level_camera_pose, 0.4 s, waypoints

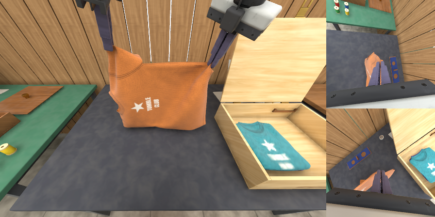R 171 132 382, 0 91 42, 71 30 -64, 3. L -163 76 371, -29 87 41, -2 -43 90, 4. Base. Head 0 42. Camera 1287, 0 67 74, 100 0 0
R543533346500591542571530436003 L459519343471587541498457590004 B500500500 E500500

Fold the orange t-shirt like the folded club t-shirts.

R543533346500591542571530436000 L459519343471587541498457590007 E501500
